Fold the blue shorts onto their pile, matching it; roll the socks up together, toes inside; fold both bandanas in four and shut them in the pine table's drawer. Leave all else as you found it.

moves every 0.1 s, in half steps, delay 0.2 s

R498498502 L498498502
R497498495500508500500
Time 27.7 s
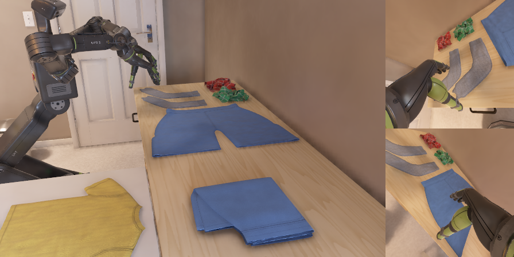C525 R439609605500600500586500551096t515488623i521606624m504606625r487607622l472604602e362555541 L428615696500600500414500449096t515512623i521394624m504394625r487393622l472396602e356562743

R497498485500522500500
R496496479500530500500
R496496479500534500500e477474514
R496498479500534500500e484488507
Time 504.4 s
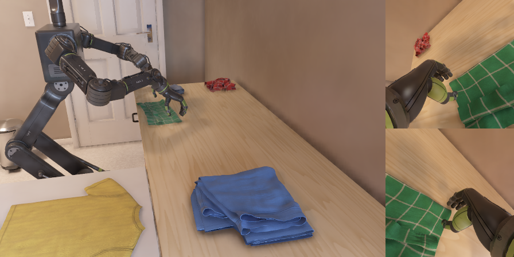C525 R471654629498600500596502529042t515518624i521575626m504576625r488576622l472578609e401603561 L448651695498600500406498467043t515482624i521424625m504424625r488424622l472422609e389603756

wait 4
L498496500
hold
hold
hold
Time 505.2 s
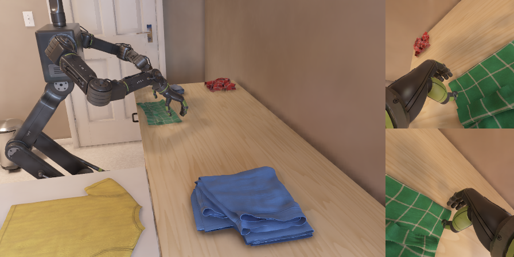C525 R471655629499600500596501529042t515518624i521575626m504576625r488576622l472578609e401603561 L448651695498600500406498467043t515482624i521424625m504424625r488424622l472422609e389603755

R502504502 L500506502500498500500
R504512503 L501516504
R504518503500500502500 L503520505500498502500
R504516503 L505518505
R504516503 L503518505498498500500
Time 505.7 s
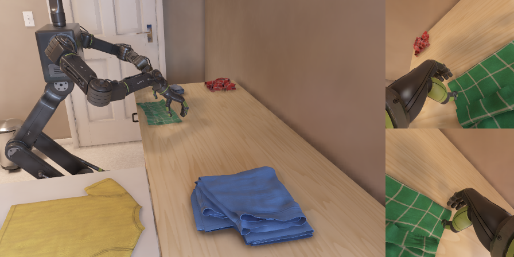C525 R472656629499600500596501529042t515518624i521575626m504576625r488576622l472578609e401604561 L448653695498600500406498466043t515482624i521424625m504424625r488424622l472422609e389604755

R502514502 L501518504
L501510504
hold
L498498502500500500500
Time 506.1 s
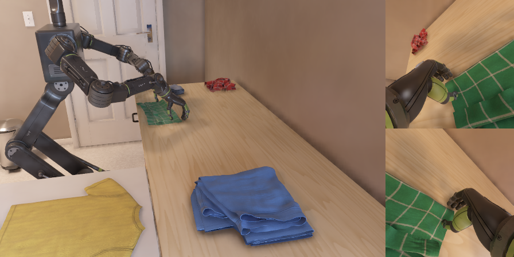C525 R473660629498600499596503529042t515518624i521575626m504576625r488576622l472578609e401605563 L450658696498600499406497465043t515482624i521424625m504424625r488424622l472422609e388606754

hold
R500498502
hold
R498498502
R498500502 L498500502
R498502502 L498504502
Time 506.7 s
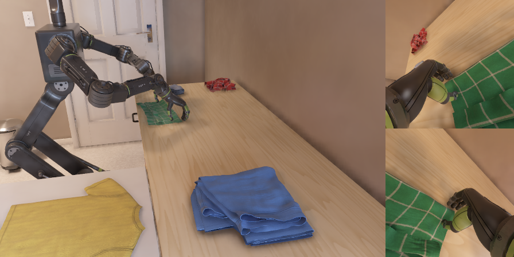C525 R473661629498600499596502529042t515518624i521575626m504576625r488576622l472578609e402605563 L450658696497600499406497465043t515482624i521424625m504424625r488424622l472422609e388606754

R498504502 L498506502
R498504502 L498504502
R498504502 L498504502
R498506500
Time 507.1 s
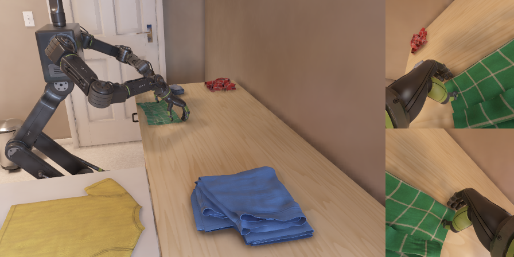C525 R473661629498600500596502529042t515518624i521575626m504576625r488576622l472578609e401606563 L450659696498600499406498465043t515482624i521425625m504424625r488424622l472422609e388607754

L498506500
Ri500501500
hold
Ri500502500
hold
R496504501498500502500t501501500
Lm499500500
hold
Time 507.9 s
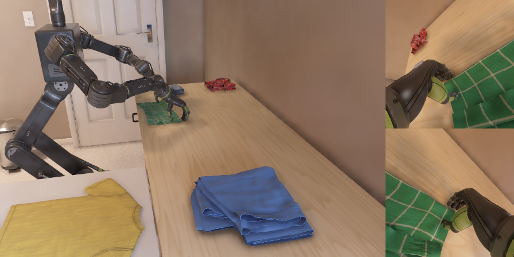C525 R473661630498600500596502529042t515518624i521575625m504576625r488576622l472578609e401606563 L450659696498600499406498465042t515482624i521425625m504425625r488424622l472422609e388607754

hold
R496506499t500505500i500496500m500495500r500495500l500496500 L494504501t500495500i501504500m500505500r500505500l500505500
R494506499499498504500 L492504500499500504500
R492504498i500496500m500495500r500495500l500495500 L492506498t500495500i500504500m501505500r500505500l500505500
R488506498t500504500i500495500m500495500r500495500l500495500 L491506496499502504500t500496500i500505500m501505500r500505500l500505500
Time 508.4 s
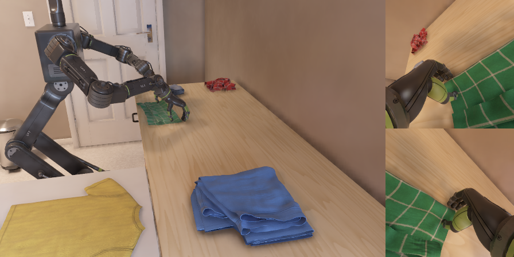C525 R473661630498600499596502529041t515519624i521575625m504575625r487575622l472577609e401606563 L450659696499600499406498465041t515481624i521425625m503426625r488425622l472423609e388607754

R488506498t500504500m500495500r500495500l500495500 L486504497t500496500m500505500r500505500l500505500
R488506498i500499500m500495500r500495500l500495500 L486506497t500496500m500505500r500505500l500505500
R488506498t500504500m500495500r500495500l500495500 L488506498t500496500i500505500m500505500r500505500l500505500
R488506498t500504500m500495500r500495500l501494500 L488504498t500496500i500505500m500505500r500505500l500505500
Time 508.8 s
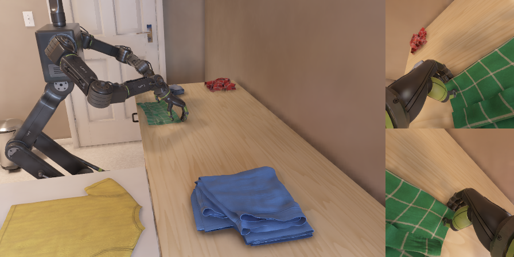C525 R472661629498600500595502530031t515524624i521573626m504568625r488568622l472571609e401606563 L449659695497600499406497466030t515475624i521428625m504433625r488432622l472430609e388607754

R488506498497500504500t500504500i500499500m500495500r500495500l501494500 L488506498t500496500i500506500m500505500r500505500l500505500
R486506497t500504500i500499500m500495500r500495500l500494500 L490506500501500504500t500496500i500506500m500505500r500505500l500505500
R486506497t500504500i500499500m500495500r500495500l500495500 L488506500t500496500i500506500m500505500r500505500l500505500
R489506496t500504500m500495500r500495500l500495500 L488506498499500504500t500495500i500507499m500505500r500505500l500505500
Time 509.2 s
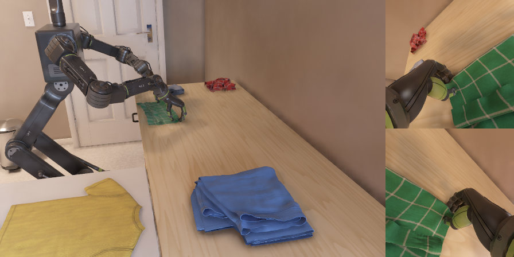C525 R471661629497600499595503530025t515529624i521576626m504562625r488562622l473564609e400606562 L448658695498600499406497466021t515471624i521431626m504439625r488438622l472437609e388607754

R488506498t500504500i500499500m500495500r500495500l500494500 L488506498t500495500i500508499m500505500r500505500l501505500
R488506498t499504500m500495500r500494500l500494500 L488504498t500495500m500505500r500505500l501505500
R488506498497500504500t499504500i500499500m500494500r500494500l500494500 L488504498t500495500i500505500m500505500r500505500l500505500
R488506498t500504500i500499500m500494500r500494500l500494500 L490504500t500495500i500504500m500506500r500505500l500505500
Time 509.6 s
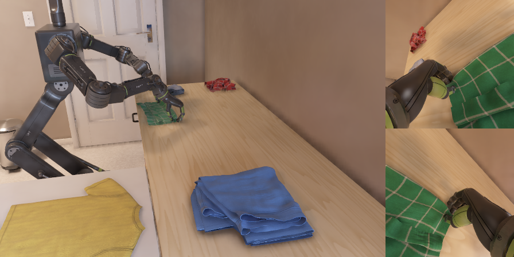C525 R470661629497600499595503530018t516534624i521578626m504556626r487556622l472557610e400605561 L447659694496600499406496466009t515465624i521437625m504445626r488445622l472443609e388608754

Rt500505500i500499500m500494500r500495500 L492504500t500495500i500505500m500506499r500505500l500505500
R493506496499500504500t500505500i500499500 Lt500494500i499505500
Rt499506500m500495499 L494506501t499493500i499506500
Rt499508499 Lt499497499i500507500m500502499
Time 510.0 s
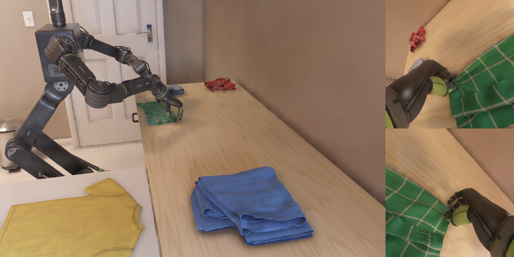C525 R468661628497600499595503530014t516537625i521580626m504551627r487548622l472550610e399605561 L445659694496600498406496466000t515462625i522443626m504450626r487451622l472449609e388608754

Rt499508499 Li500508498
Rt500516494i500492499m501494497r500510500l500510500 L496506501t499495498i500506498m501503498
Rt502529486i500485497m502490494r500509500l500509500 Lt501476493i499510496m501506497
Rt503538478i500480495m502487492 Lt503463486i498517493m501510495
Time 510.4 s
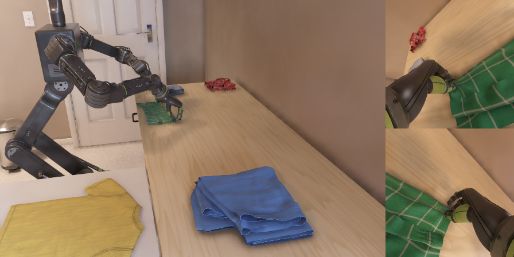C525 R468661628496600499595504530009t517540626i521579626m503550627r487547622l472549610e399605561 L445659694496600498406496466000t516463626i522447626m503450626r487453622l472451609e388608754

Rt501532481 L496504501500500502500t505454478i497522490m501513493
Rt498524485i499488497
Rt498519488m501495497 Li497524489
hold
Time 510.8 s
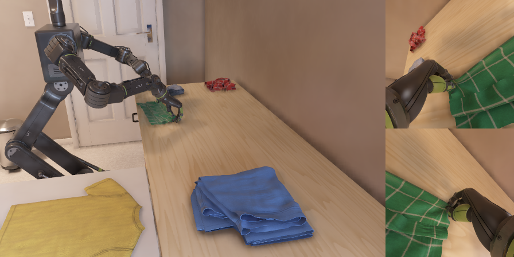C525 R468661628496600499595505530000t522557619i521571624m505542622r487556622l472558610e399605561 L445658694495600498406495466000t516459626i522445627m503449627r487453622l472451609e388608754

hold
Rt498517489m501498499
R498502500
R498496500498502500500 L495500503
R498490500 L495492503502500498500
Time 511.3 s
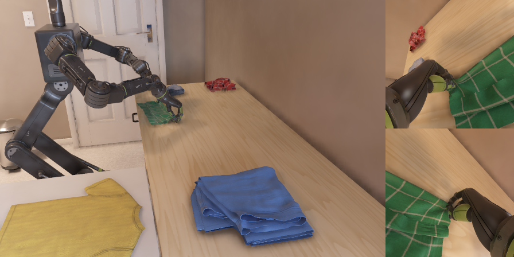C525 R468661628496600499595504530000t522559618i520572624m504540621r487556622l472558610e399605561 L445658693495600498406495466000t517458626i522445627m505449627r487453622l472451609e388608754

R498482500498500498500 L497484504
R498478500501500496500i500484496 L498480502501502496500
R496478497501502496500 L496480501501502496500
R496480499 L495480503
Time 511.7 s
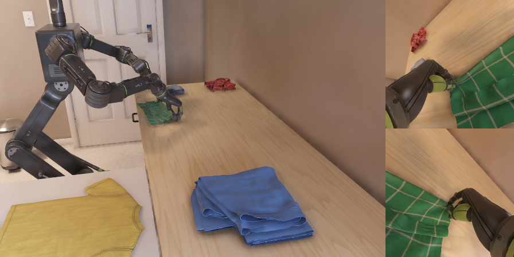C525 R468659628497600499595504530000t522561617i520573625m504540621r487556622l472558610e399605560 L445656694496600499406496466000t517458626i522444627m505449627r487453622l472451609e388607754

R498480500501500496500 L497480504501500496500
R500482500 L500482502
R498488500 L498488502
hold
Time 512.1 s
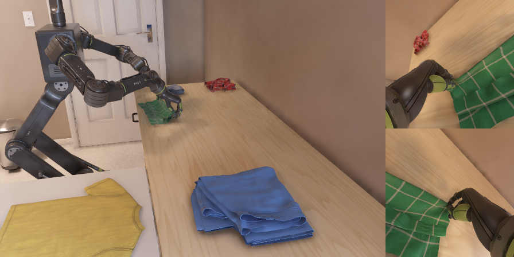C525 R468656628499600500595501530000t522561617i520573625m504540621r487556622l472558610e399603559 L445653694499600500406499466000t517458626i522444627m505449627r487453622l472451609e388606755

hold
hold
R490480500499504496500 L498480502501502496500
R482462498501504494500 L496462501501504494500
R478454497501504494500 L492456500503504495500
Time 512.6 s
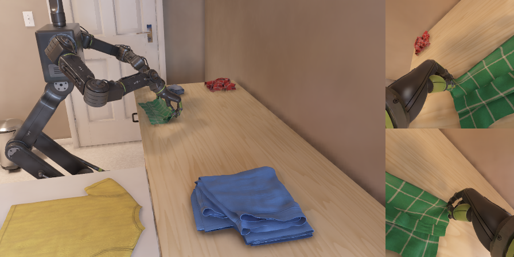C525 R468654628499600500596501530000t522561617i520573625m504540621r487556622l472558610e398603558 L445652694499600500406499467000t517458626i522444627m505449627r487453622l472451609e388605755

R474456499501504496500 L490458500503504496500e507478506
R474458499501502494500 L490458500501504496500e507478506
R474458499501502494500 L490458500501504496500e505482507
R472460498 L488458500501504496500e505484505
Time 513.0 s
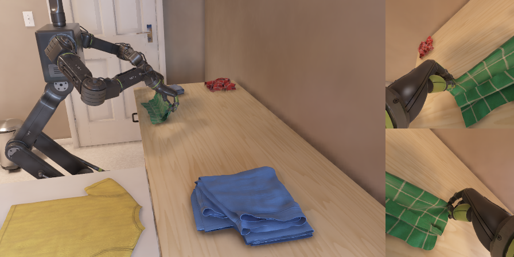C525 R464646627503600500596497527000t522561617i520573625m504540621r487556622l472558610e397600555 L444644693503600502405503469000t517458626i522445627m505449627r487453622l472451609e389602756

R472460496500502498500 L486460499501502496500e505484503
R470462496501502496500 L482462498501502496500
R468460495501502496500 L480462498501504496500
R466462497500502498500 L480464498
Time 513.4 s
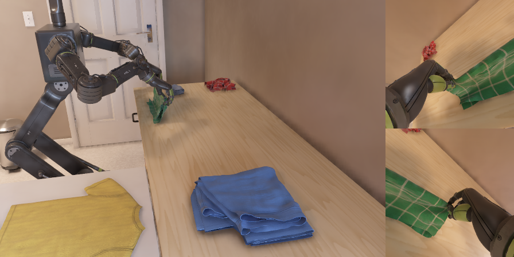C525 R459638626506600501597494525000t522561617i520573625m504540621r487556622l472558610e394597552 L442635693506600502404506472000t517458626i522445627m505449627r487453622l472451609e390599758

R468464497500502498500 L480464498500502498500
R466466497500502498500 L478464499500504498500
R464466495500502498500 L476464499500504498500
R462466496501502496500 L474466499501504496500e504484503
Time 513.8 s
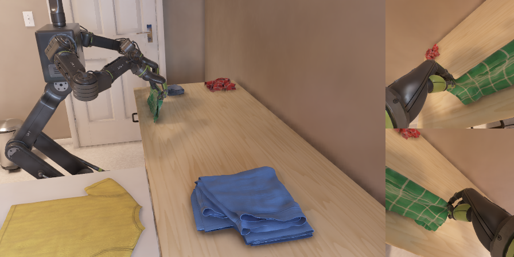C525 R452630625509600502597491524000t522561617i520573625m504540621r487556622l472558610e392593549 L438628693508600503404509474000t517458626i522444627m505449627r487453622l472451609e391596758

R462468494501502496500 L472468498e507470506
R460470496501502496500 L472468498501504496500e509456508
R460472496 L472468498e509452508
R460476496500502498500 L467470499501504496500e507452508
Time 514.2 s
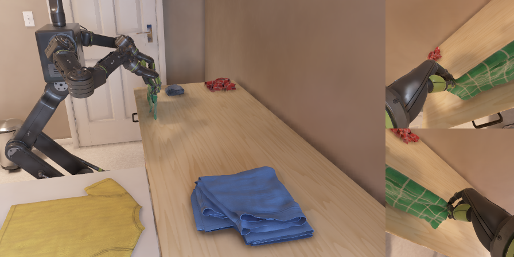C525 R444623624512599502597488522000t522561617i520573625m504540621r487556622l472558610e388588545 L432620692511599503403511477000t517458626i522444627m505449627r487453622l472451609e392589760

R472482498 L467476499e505458505
R486492499 L479486502500502498500e502476502
Le500490500
L498498502
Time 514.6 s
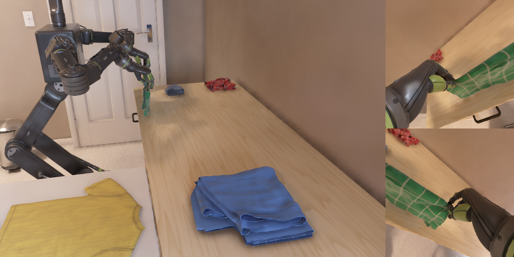C525 R438619623513599503597487521000t522561617i520573625m504540621r487556622l472558610e386586543 L426615691513599503403514479000t517458626i522445627m505449627r487453622l472451609e393582761

hold
hold
hold
hold
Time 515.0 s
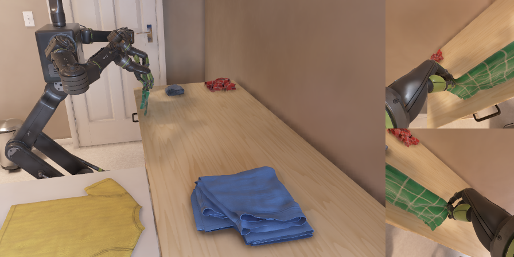C525 R437619623513599503597487521000t522561617i520573625m504540621r487556622l472558610e386585543 L426615691514599503403514479000t517458626i522445627m505449627r487453622l472451609e393581761

R498496502
hold
hold
hold
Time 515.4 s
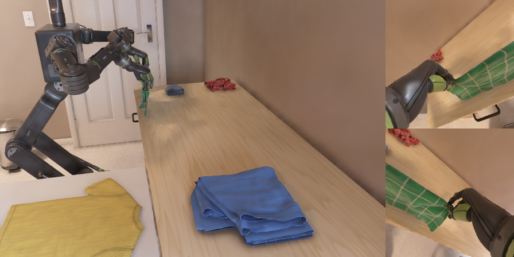C525 R437619623513599503597487521000t522561617i520573625m504540621r487556622l472558610e386585543 L425615691514599503403514480000t517458626i522445627m505449627r487453622l472451609e393581761

hold
hold
hold
hold
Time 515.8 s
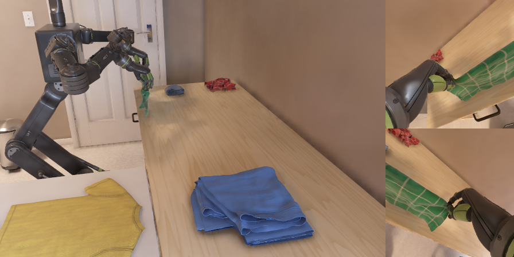C525 R437619623513599503597487521000t522561617i520573625m504540621r487556622l472558610e386585543 L425615691514599503403514480000t517458626i522445627m505449627r487453622l472451609e393581761

hold
hold
hold
hold
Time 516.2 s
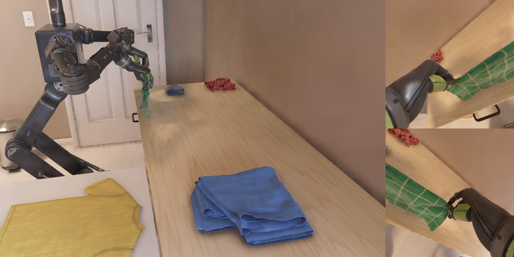C525 R437619623513599503597487521000t522561617i520573625m504540621r487556622l472558610e386585543 L425615691514599503403514480000t517458626i522445627m505449627r487453622l472451609e393581761

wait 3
R500510502 L500512502e500492502
R500524502500500502500 L500524502500500502500e499486504
R502530500 L500530502499500504500e498498502
R504528501500500502500 L502530502499500504500e497508505
R506526501497500504500 L502530502497500504500
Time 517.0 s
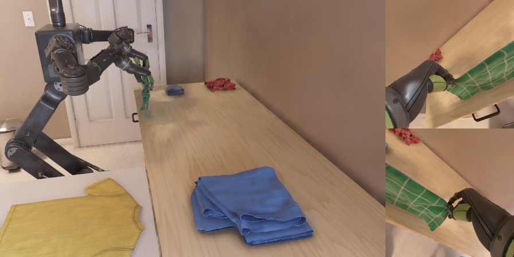C525 R438622623512599503597488521000t522561617i520573625m504540621r487556622l472558610e385586543 L426618691513599503403513480000t517458626i522444627m505449627r487453622l472451609e393579761

R505528503 L501530504497498504500
R509526504499502504500 L503528505499498504500
R509526504499500504500 L505528505499500506500
R513524505499500506500 L509526504499500506500
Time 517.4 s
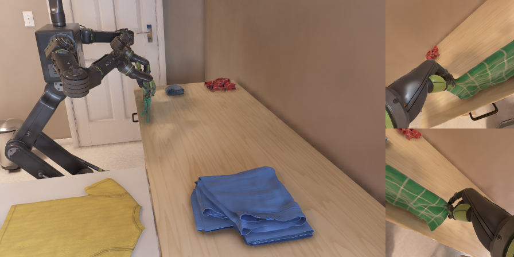C525 R439629623510600501597490521000t522561617i520573625m504540621r487556622l472558610e386589544 L427625691510600502403510479000t517458626i522444627m505449627r487453622l472451609e392582762

R518522504498500508500 L513524505498500508500
R522520504498500510500 L517522506498500508500
R521518506498500508500 L519522508498500508500
R521516506498502508500 L519520506498500508500
